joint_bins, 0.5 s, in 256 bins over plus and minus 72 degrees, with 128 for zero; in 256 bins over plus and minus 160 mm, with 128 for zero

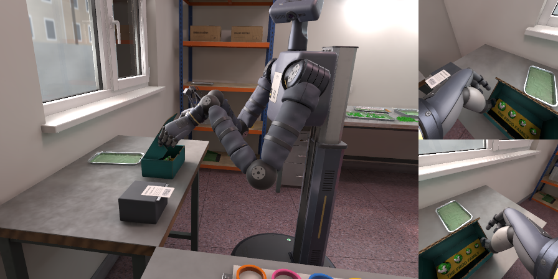R joints 26 3 -46 117 -27 -112 105, 519 -53 146, 52 28 -81, 46 -89 -1, 12, tips 15 28 124, 15 67 125, 7 43 72, -10 41 64, -22 40 58. L joints 24 20 -33 124 -4 -96 94, 543 131 147, 43 -40 -81, -68 -74 0, 12, tips 16 -28 125, 15 -67 126, 7 -43 71, -10 -41 63, -22 -39 58. Torso joints 678. Base. Camera 368 1098 467, 1 -95 -30, -100 -2 2

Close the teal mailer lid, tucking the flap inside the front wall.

123 132 124 142 120 127 136 31 128 128 128 128 128 128 128 128 129 128 127 130 129 127 130 118 133 135 142 127 134 135 31 128 128 128 128 128 128 128 128 131 128 129 130 128 127 128 128 128 128 128
